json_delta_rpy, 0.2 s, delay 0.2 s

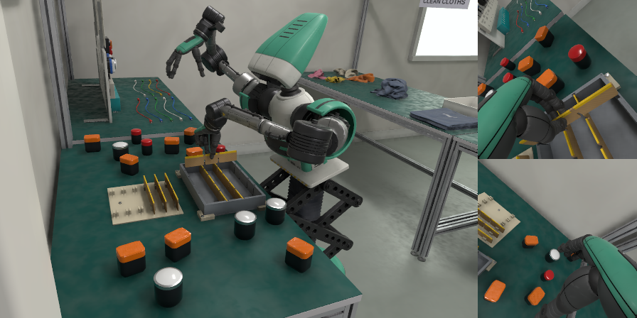R 423 -197 337, 0 0 -100, 100 0 0, 96, tips 15 -12 123, 21 106 124, 4 106 125, -13 107 122, -28 104 102. L 400 -19 93, 1 0 -100, 8 100 0, 0, tips 15 -40 124, 24 -53 125, 7 -54 125, -10 -42 56, -22 -42 51. Camera 864 1050 590, -43 -81 -40, -89 45 5

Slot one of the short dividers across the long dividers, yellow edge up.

{"left": {"position": {"x": -0.2, "y": -0.4, "z": -5.6}, "rotation": {"roll": -1.8, "pitch": -1.3, "yaw": 0.6}, "grip": 0.01}}
